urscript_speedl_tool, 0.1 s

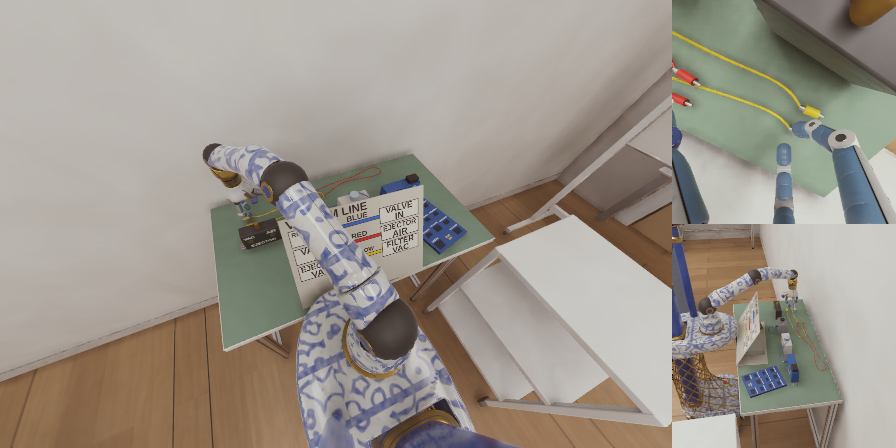R -325 660 551, 7 100 4, -92 8 -37, 88, tips 0 -117 122, 17 10 146, -16 9 147. Base. Head -22 54. Camera 718, 0 81 59, 100 0 0

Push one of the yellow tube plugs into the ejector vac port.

speedl(in_tool([0.000, 0.000, 0.000, 0.00, 0.00, 0.00]), a=5)
rq_move(98)
set_thumb([0.000, 0.000, 0.000])
set_index([0.000, 0.000, 0.000])
set_middle([0.000, 0.000, 0.000])
set_base([0.007, 0.093, -0.02])
set_head([0.00, 0.00])
